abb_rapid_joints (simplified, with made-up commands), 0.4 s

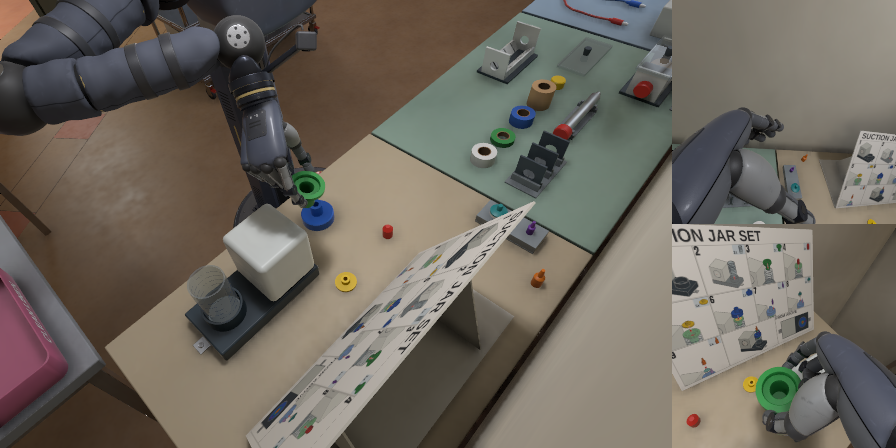R joints 61 79 -67 139 40 -91 125, 450 -331 193, 32 20 -92, 52 -85 0, 34, tips 15 14 124, 15 80 125, 6 45 63, -10 42 56, -22 42 51. L joints 54 22 -15 103 57 -86 63, 606 97 376, 4 -81 -59, -100 -8 4, 96, tips 15 12 123, 21 -106 124, 4 -106 125, -13 -107 122, -28 -104 102. Torso joints 720. Camera 808 -628 683, -44 43 -79, 77 63 -9
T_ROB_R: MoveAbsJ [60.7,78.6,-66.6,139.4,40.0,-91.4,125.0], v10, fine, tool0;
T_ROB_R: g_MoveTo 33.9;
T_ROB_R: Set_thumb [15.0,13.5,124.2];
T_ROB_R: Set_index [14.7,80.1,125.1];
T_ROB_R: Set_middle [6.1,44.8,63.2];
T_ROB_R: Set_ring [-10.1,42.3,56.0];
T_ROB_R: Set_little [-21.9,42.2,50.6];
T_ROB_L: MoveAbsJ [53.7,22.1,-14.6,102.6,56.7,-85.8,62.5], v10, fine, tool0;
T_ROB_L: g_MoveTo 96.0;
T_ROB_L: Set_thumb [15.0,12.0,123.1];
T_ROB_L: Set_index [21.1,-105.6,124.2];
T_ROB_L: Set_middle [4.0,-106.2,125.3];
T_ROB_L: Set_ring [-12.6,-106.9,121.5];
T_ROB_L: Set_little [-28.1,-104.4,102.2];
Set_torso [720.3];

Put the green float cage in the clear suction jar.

T_ROB_R: MoveAbsJ [59.9,99.7,-67.9,137.6,43.3,-71.0,121.8], v300, fine, tool0;
T_ROB_R: g_MoveTo 19.0;
T_ROB_R: Set_thumb [16.1,29.3,122.2];
T_ROB_R: Set_index [16.1,65.2,123.1];
T_ROB_R: Set_middle [6.1,44.3,63.3];
T_ROB_R: Set_ring [-10.2,42.5,55.9];
T_ROB_R: Set_little [-21.6,42.2,50.5];
